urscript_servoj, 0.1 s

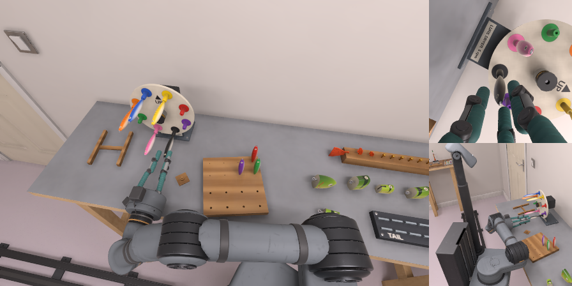R joints -24 -98 77 68 -123 118 124, 239 563 83, 92 39 2, -38 87 32, 29. Torso joints 723. Base. Camera 3 210 669, 51 33 -79, 55 -84 0
servoj([-0.4189, -1.7054, 1.3494, 1.1809, -2.1495, 2.0556, 2.1649])
rq_move(198)
set_torso([0.723])
set_base([0.000, 0.000, 0.0000])

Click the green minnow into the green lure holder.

servoj([-0.3841, -1.8118, 1.2578, 1.2362, -2.0309, 2.0313, 2.1541])
set_base([0.000, 0.000, -0.0005])
